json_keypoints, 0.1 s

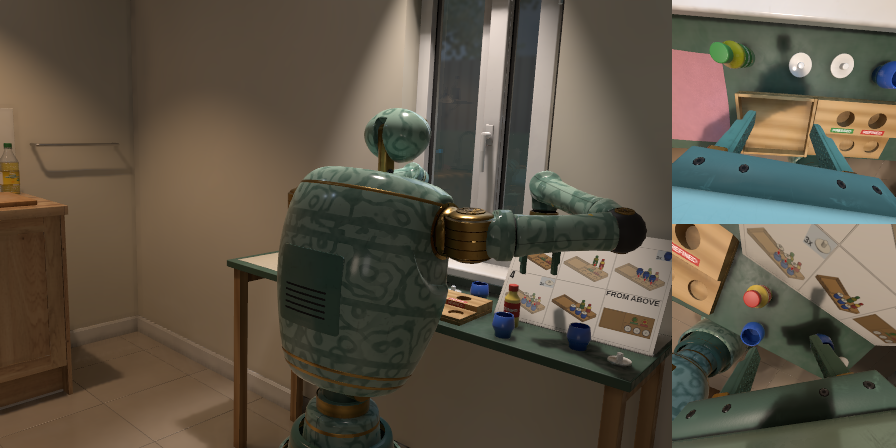R 475 -237 957, -1 0 -100, 70 -71 -1, 70. L 562 232 943, 0 1 -100, -16 -99 -1, 76. Base. Camera -964 -848 1314, 72 67 -17, 68 -73 3
{"right": {"points": [476.7, -236.9, 1076.7, 443.4, -205.3, 957.0, 506.8, -269.2, 956.4]}, "left": {"points": [562.4, 231.1, 1062.7, 554.1, 184.7, 942.4, 569.8, 279.3, 943.1]}, "base": [0.0, 0.0, 0.000]}

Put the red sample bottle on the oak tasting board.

{"right": {"points": [491.9, -191.9, 1059.0, 461.9, -161.3, 939.2, 521.4, -222.0, 938.9]}, "left": {"points": [599.4, 269.8, 1059.5, 591.1, 227.2, 939.1, 609.5, 314.2, 939.9]}, "base": [0.0, -0.2, 0.000]}
